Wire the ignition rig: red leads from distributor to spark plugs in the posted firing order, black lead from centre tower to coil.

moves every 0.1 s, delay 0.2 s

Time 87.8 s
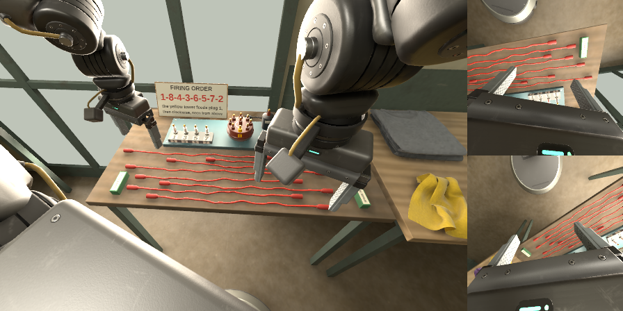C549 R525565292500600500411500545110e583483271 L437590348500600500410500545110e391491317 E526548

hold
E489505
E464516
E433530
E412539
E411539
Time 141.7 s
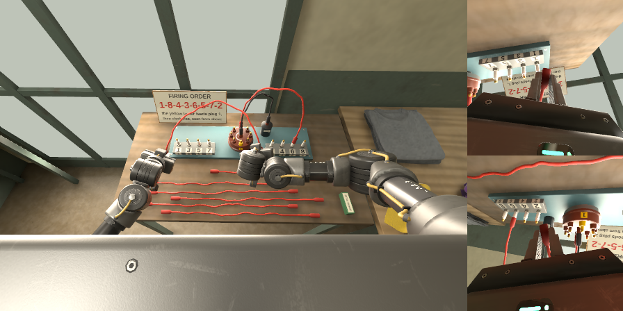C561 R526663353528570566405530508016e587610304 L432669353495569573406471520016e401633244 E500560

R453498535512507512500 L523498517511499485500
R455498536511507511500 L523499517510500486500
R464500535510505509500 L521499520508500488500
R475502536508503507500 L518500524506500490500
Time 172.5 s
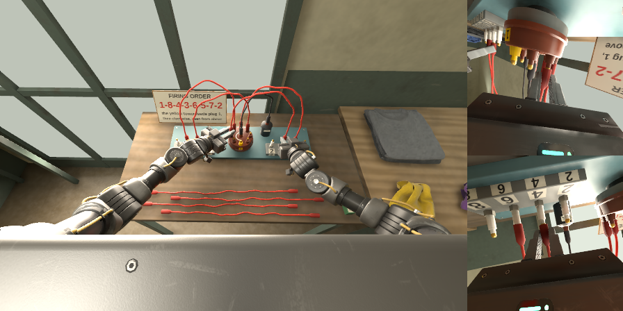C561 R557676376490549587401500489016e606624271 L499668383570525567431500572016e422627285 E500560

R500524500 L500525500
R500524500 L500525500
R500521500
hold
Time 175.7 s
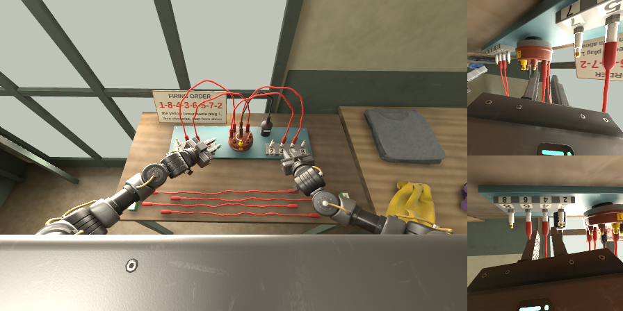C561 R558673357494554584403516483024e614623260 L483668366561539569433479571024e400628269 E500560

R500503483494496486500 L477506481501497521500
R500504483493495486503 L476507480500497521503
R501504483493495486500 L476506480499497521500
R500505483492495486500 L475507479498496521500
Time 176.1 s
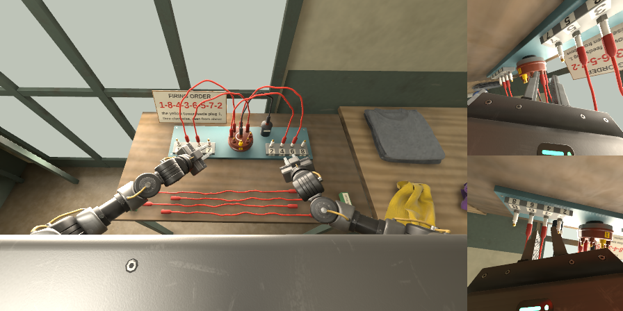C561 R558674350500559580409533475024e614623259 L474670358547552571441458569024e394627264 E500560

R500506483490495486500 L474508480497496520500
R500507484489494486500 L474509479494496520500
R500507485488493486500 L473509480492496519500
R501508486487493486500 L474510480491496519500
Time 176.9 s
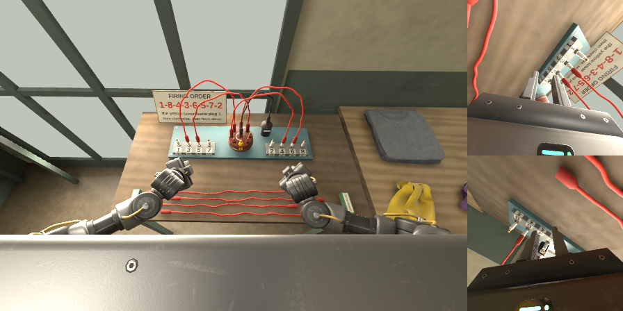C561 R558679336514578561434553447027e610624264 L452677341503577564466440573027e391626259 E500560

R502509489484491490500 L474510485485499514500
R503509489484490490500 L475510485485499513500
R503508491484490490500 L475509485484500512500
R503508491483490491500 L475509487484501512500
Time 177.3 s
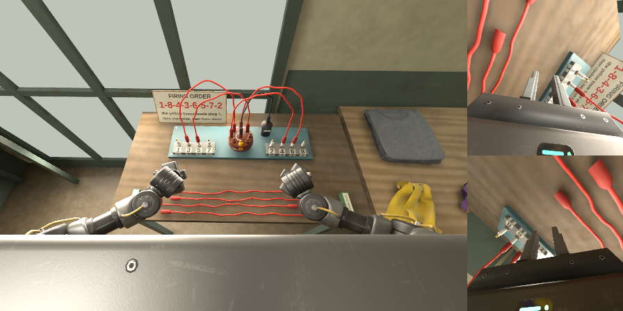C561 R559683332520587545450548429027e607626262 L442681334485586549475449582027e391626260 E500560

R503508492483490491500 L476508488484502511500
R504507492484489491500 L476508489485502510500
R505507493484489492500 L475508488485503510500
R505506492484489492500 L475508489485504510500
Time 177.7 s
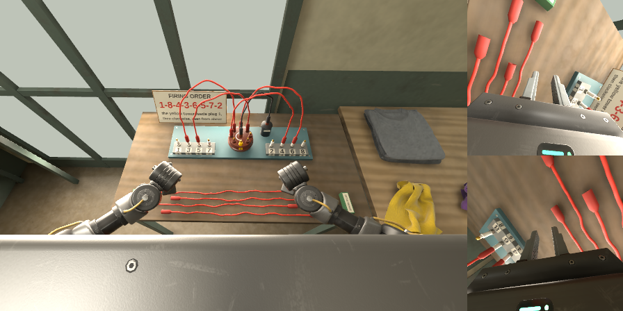C561 R560686328527592527466536413027e599630259 L432684329471591530483464592027e395629257 E500560

R504506492485488492500 L476507490485504510500
R505505493485488492500 L476507491485505509500
R505505493486488493500 L476506492486505509500
R504503495488490494500 L480505493488505507500
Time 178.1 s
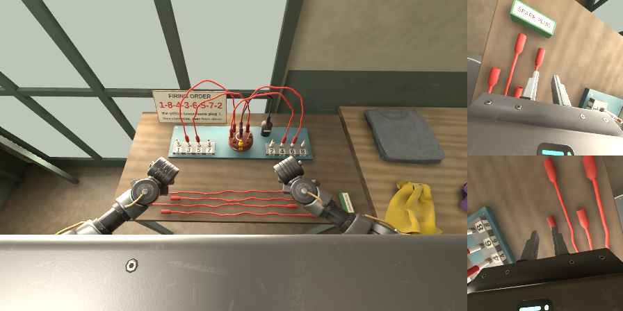C561 R562688325533593513482520404027e594632261 L423687325461591515490480598027e398630256 E500560

R504502496491493495500 L485504495492503505500
R502501498495496497500 L492502497495502503500
R501501498498498499500 L496501499
L499500500
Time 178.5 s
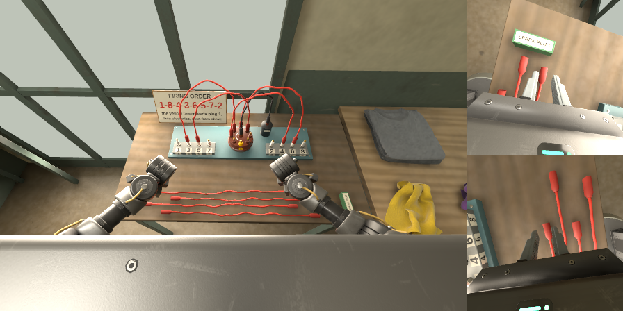C561 R564690323541591501499502400027e591632263 L414690322451587501499498600027e398630257 E500560

hold
hold
R500505500500501500494 L500505500500500500494
R500510500 L500510500
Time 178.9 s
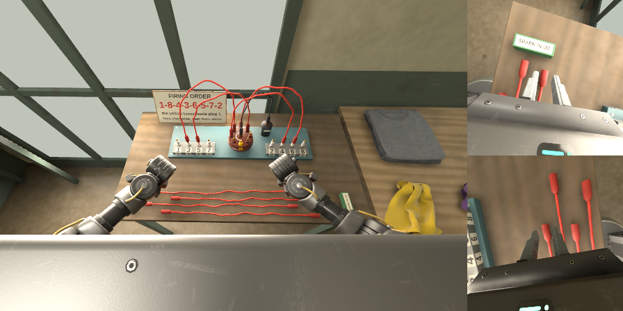C561 R564690322542591501501500400027e591632263 L413690322450587500499500600027e398630258 E500560

R500515500500501500500 L500516500
R500517501 L500518500501500500500
R500516500 L500516500
R499512500 L500511500
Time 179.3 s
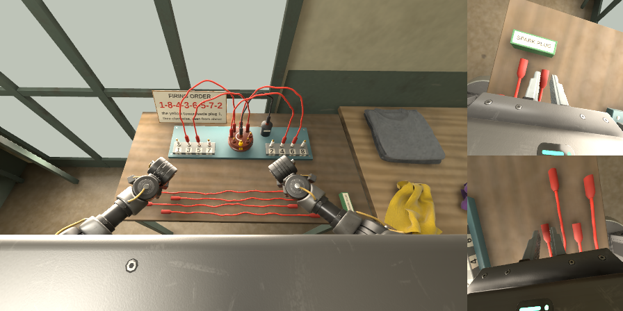C561 R564695322542591500500500400021e589633263 L413695322450587499499500600021e399630258 E500560

L500506500
R500502500
hold
R500500500500500500479 L500500500500500500479
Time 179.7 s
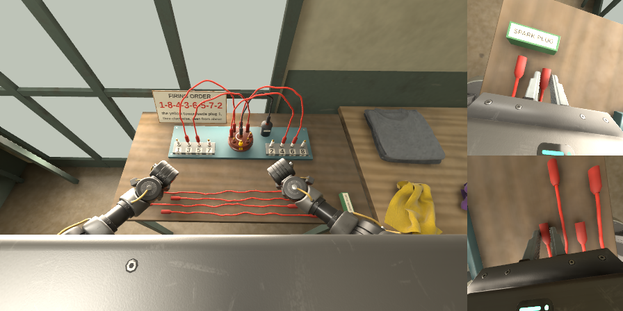C561 R564699322542591500500500400021e588633263 L413699322450587500499500600021e400631258 E500560

R500500500
hold
hold
hold
hold
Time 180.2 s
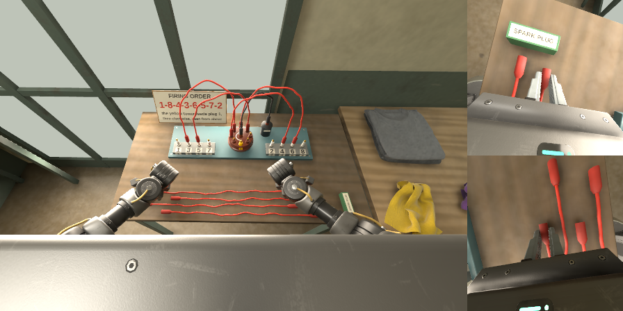C561 R564699322542591500500500400016e588633263 L413699322450587500499500600016e400631258 E500560

R500497500500501500500 L500496500500499500500
R500493501502502500500 L501493501502498500500
R500487505505504501500 L501488504505496499500
R501484508508506502500 L501485507508494498500
R501483512511509503500 L502484510511491497500
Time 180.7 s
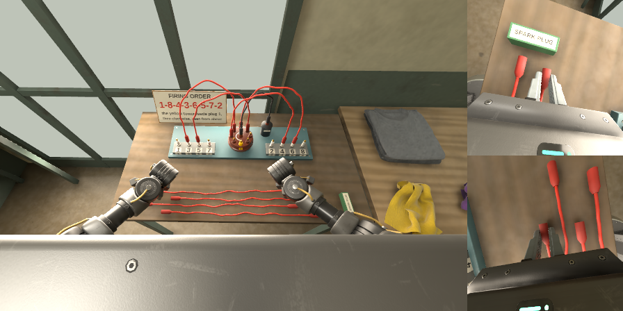C561 R564697323542591501498502400016e588633263 L413697322450587501498498600016e400630258 E500560

R501484514513511504500 L503484512514488497500
R500484516514512504500 L504484514515487496500
R500484516514513505500 L504484515515487495500
R500484516514513506500 L504485514514487494500
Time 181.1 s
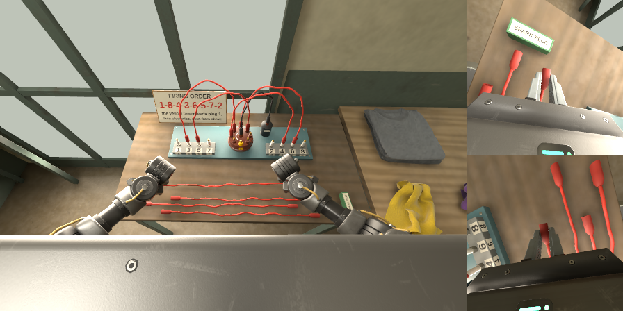C561 R564691328539592510485517403016e592632264 L414691326453588508484482597016e397629258 E500560

R499484516513513507500 L505485514514487494500
R499484517513513507500 L506486515515487494500
R499484517513512507500 L506486515514487493500
R498484517514512508500 L506486516514487492500
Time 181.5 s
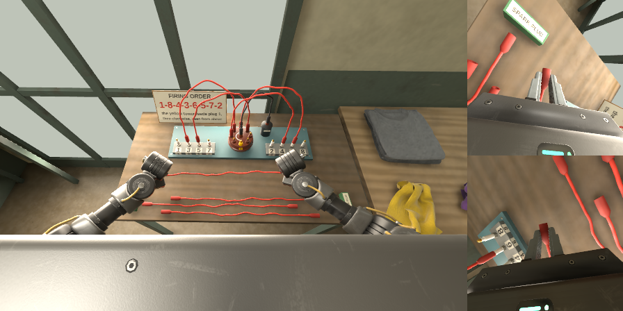C561 R564684334534592520466532412016e596630265 L416685332458589518465466587016e395628259 E500560

R497485516514512509500 L508487516514488492500
R496486514514512509500 L509487516515489492500
R496486512513512509500 L509488516515489492500
R495486508513511510500 L509489515515489491500
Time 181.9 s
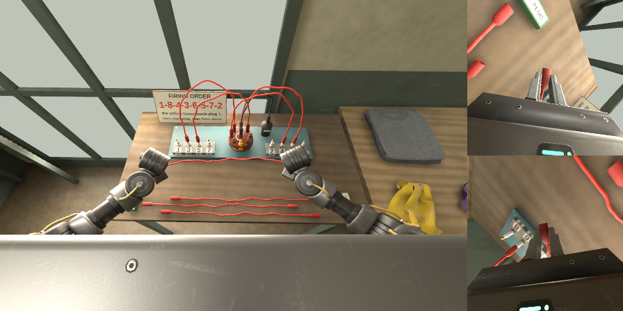C561 R563679340529591531450542424016e598629266 L418680337463589527449456574016e393627261 E500560

R493486505514511511500 L510489514515490490500
R492487502514510511500 L512490511515491490500
R491487502514510511500 L514491508514492489500
R487489501513509512500 L518491506514493489500
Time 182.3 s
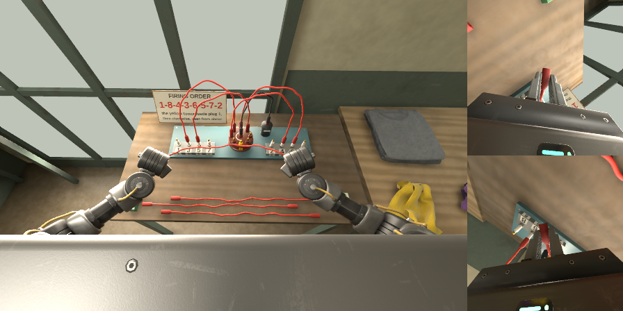C561 R561673344522587545431546445016e602627266 L423675344469586541431450553016e392626262 E500560

R484489502514508513500e508491512 L520493504514494488500e499499499
R481490502513507513500e503493514 L522493504514494487500
R478490504513507513500 L525494503513495486500
R476491507513507514500 L528494505513495486500
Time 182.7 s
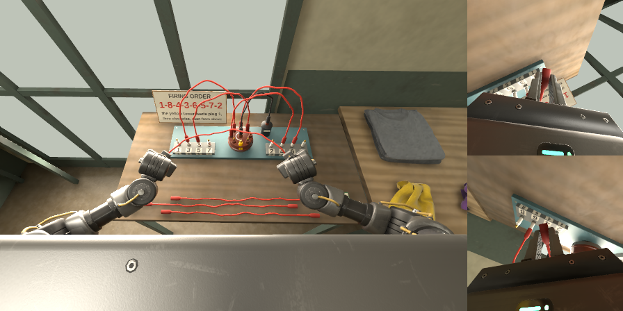C561 R556668345514580559418542462016e607623270 L430672346478581555419453536016e390625262 E500560

R474492511513506514500 L532495508513496486500
R471493515513505515500 L534496511513497485500e517510492
R469493520514504515500 L535496514513498484500e518510491
R467493523514504515500 L537496517512498483500e520509493
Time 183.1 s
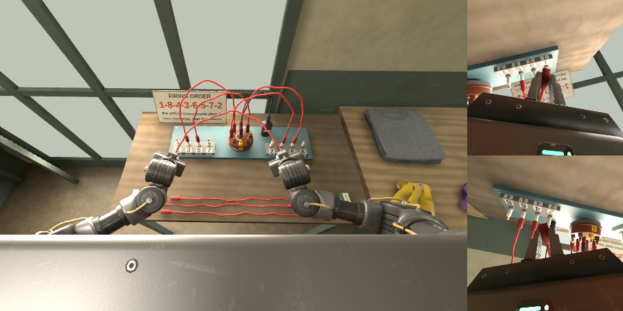C561 R546665348506570571408531477016e604623274 L441670349489573567409465523016e395628260 E500560

R465494525513503515500 L539498518512499483500e523509497
R464494528513502515500 L541498520512500483500
R465496530513501515500 L541499522511500484500
R469497532511501513500e475503511 L536499525509500486500
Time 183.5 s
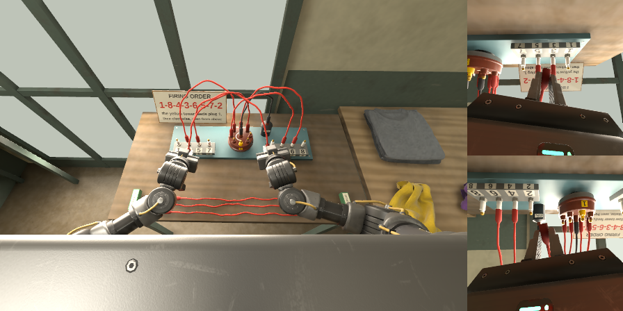C561 R533662358497556583402515487016e596627273 L456668356502562579403483516016e403632258 E500560

R474499533508501509500e477500515 L529501528507500489500
R483502534505500505500e481497517 L519503531504501494500
R490504533e485495516 L512504532502501497500
R495506528e490495514 L506506528
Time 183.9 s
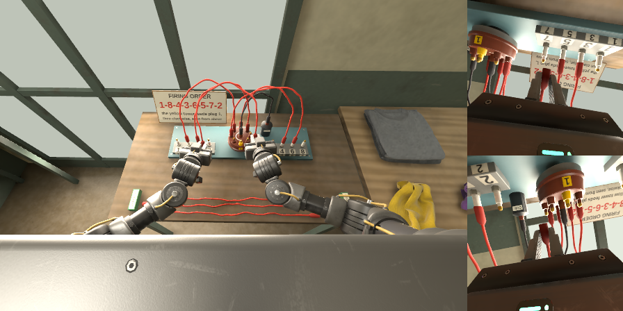C561 R522661369491544589401502489016e586629277 L468668364512552585401498515016e413634261 E500560

R497507522e491496512 L503507521
R499507513 L502506513
R500504508 L501504507
L500502503
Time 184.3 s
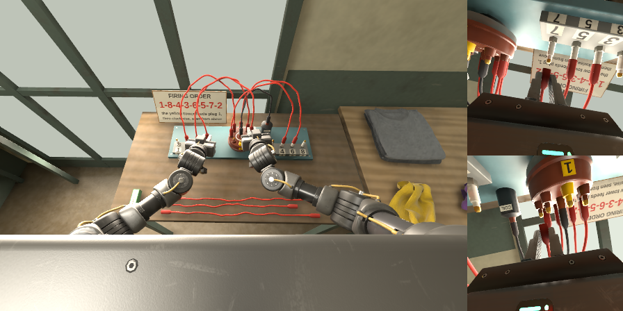C561 R519664381490542590401500489016e580627282 L472671376514550586401500516016e418633268 E500560

hold
L500500500
hold
hold
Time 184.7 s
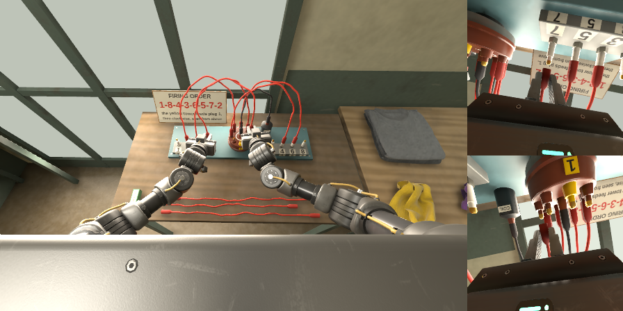C561 R519665382490542590401500489016e579627284 L472672377514550586401500516016e419633270 E500560

R500503499500500501500 L500502500500499501500
R500506499 L499505500
R500508499 L500507500
R500507500 L500508500
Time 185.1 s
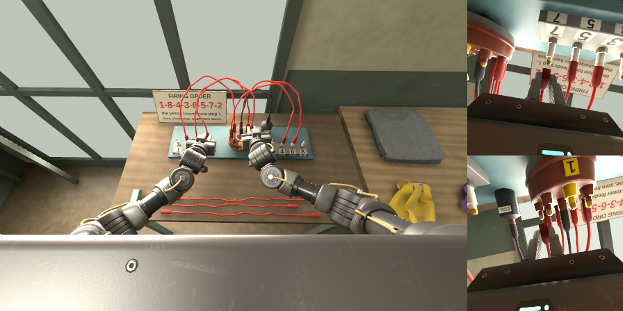C561 R519665382490542590401500489016e579627283 L472672378513550586401500515016e419633270 E500560

R499507500 L500507500
R500506500 L499506500
R500504500 L500504500
L500503500
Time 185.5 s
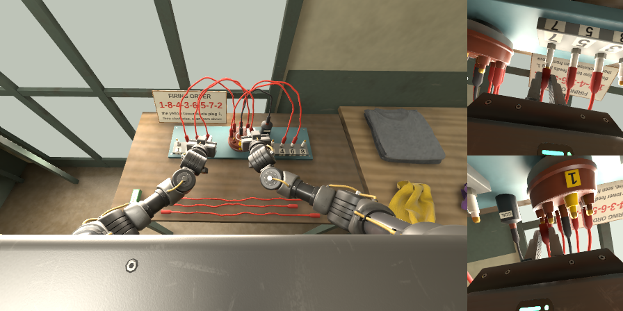C561 R519668382490542590401500489016e578627283 L472675378512550586401499515016e421633270 E500560

hold
hold
R500510500 L500509500
R500517500 L500516500
R500522500 L500521500
